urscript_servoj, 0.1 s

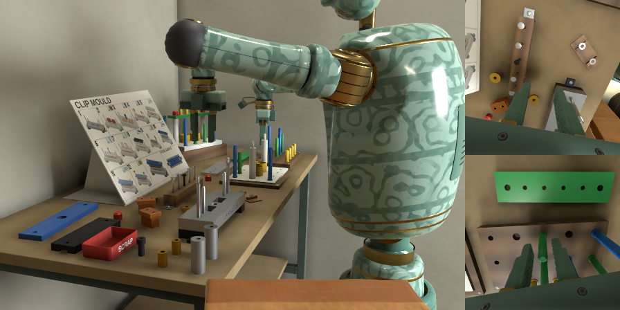R joints 81 59 -74 89 116 -110 44, 529 -381 892, 0 0 -100, 34 -94 0, 27. L joints 116 39 -101 111 132 -102 21, 461 157 991, 1 0 -100, -99 -17 -1, 34. Torso joints 277. Base. Camera -177 1209 1198, 45 -87 -20, -88 -47 1
servoj([1.4197, 1.0226, -1.2832, 1.5463, 2.0185, -1.9137, 0.7672]) # right
rq_move(193) # right
servoj([2.0173, 0.6858, -1.7662, 1.9364, 2.3055, -1.7759, 0.3710]) # left
rq_move(176) # left
set_torso([0.277])
set_base([0.000, 0.000, 0.0000])

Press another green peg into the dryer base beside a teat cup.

servoj([1.4203, 1.0239, -1.2838, 1.5498, 2.0203, -1.9150, 0.7702]) # right
rq_move(255) # right
